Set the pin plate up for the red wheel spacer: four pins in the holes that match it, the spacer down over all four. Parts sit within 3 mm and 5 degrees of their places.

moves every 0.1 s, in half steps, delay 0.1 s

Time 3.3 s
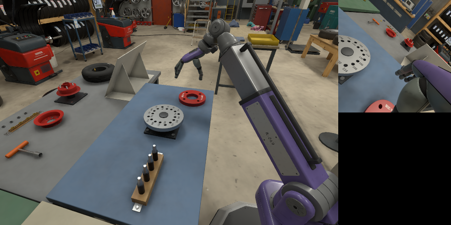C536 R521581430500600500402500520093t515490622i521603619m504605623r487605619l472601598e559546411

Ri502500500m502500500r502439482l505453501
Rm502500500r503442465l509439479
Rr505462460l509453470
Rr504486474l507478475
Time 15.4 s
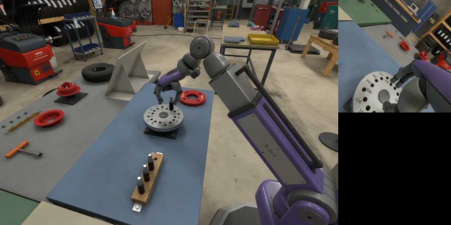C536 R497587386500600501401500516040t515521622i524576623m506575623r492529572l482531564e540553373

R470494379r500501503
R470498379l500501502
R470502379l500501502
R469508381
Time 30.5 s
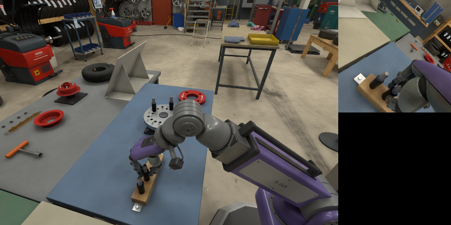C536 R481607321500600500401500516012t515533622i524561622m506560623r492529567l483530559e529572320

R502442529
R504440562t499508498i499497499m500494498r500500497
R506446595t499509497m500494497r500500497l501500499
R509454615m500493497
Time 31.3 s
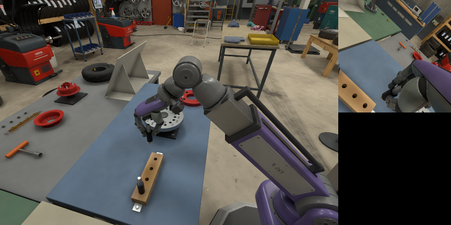C536 R482590348500600499401500516012t514533622i523560622m506560623r492529565l483530557e529556342

R511494622
R509504615
R507516593
R504522562
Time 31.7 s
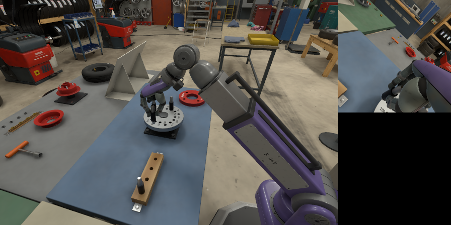C536 R484589372500600499401500515012t514533622i523560622m506560623r492529564l483530557e529554362

R504520529
R503512510
hold
hold
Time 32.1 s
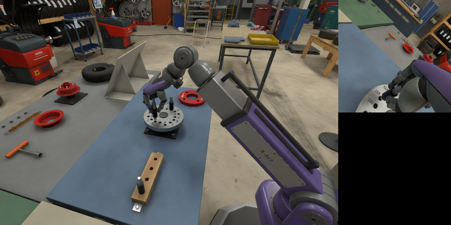C536 R484593380500600499401500516012t514533622i523560622m506560623r492529564l483530557e529558369

hold
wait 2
R501498498
hold
R501498498
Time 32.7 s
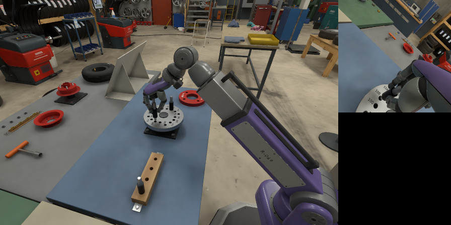C536 R484593380500600500401500516012t514533622i523560622m506560623r492529564l483530557e529558369

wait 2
R500500500
R500502500
R500506500
R502508501
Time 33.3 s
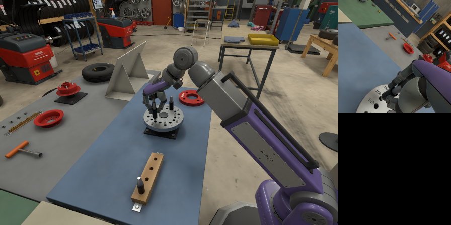C536 R484593380500600500401500516012t514533622i523560622m506560623r492529564l483530557e529558368

R502510501
R502512501
R500512500
R500512500
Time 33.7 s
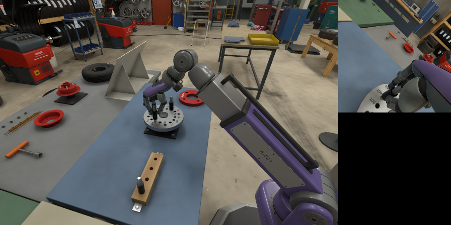C536 R484595380500600500401500516012t514533622i523560622m506560623r492529564l483530557e529560368

R500510500
R502510501
R502508501
hold
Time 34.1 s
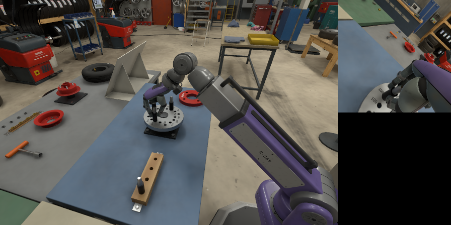C536 R484598380500600500401500516012t514533622i523560622m506560623r492529564l483530557e529562368

hold
hold
R502500501t500507498i500498500m500495498
Rt500502499i500499500m500498499r500500499
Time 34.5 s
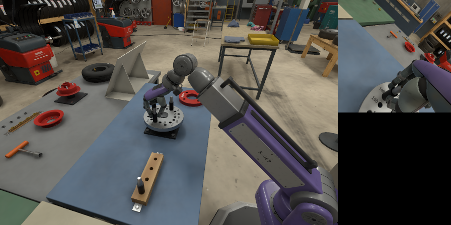C536 R484598380500600500401500516012t514533622i523560622m506560623r492529564l483530557e530563368

Rt500499500i500501500m500501500r500500501l500500501
Ri500501500r499500500l499500500
R500490500t500499500i500502500m500501500r500500499l500500499
R501478498t500499500m500501500r500500499l501500500
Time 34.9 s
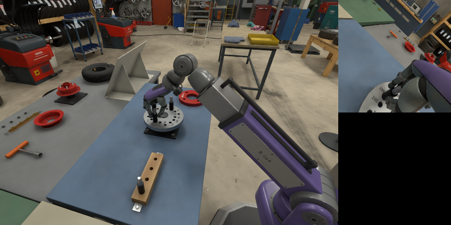C536 R484598380500600500401500516015t514531622i524561623m506561623r492529565l482530557e530563368

R499460491t500497500i500503500m500503500l501500500
R500450478t500494500i500507500m500508500r500500503l500500502
R497450447t500491500i500512500m500511499r500499505l500501508
R494458416t501491500i500512500m500511499r499502509l500500507
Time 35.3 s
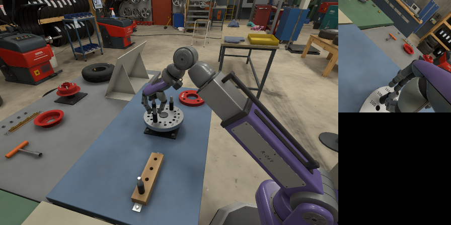C536 R484591377500600500401500516025t514527622i524567623m506567623r493529566l483530558e529557367

R490470393m500507500r499502507l500501509
R489478384i500503500r499501504
R490488382t500498500r500501503l500501505
R490494381r500501503l500501504
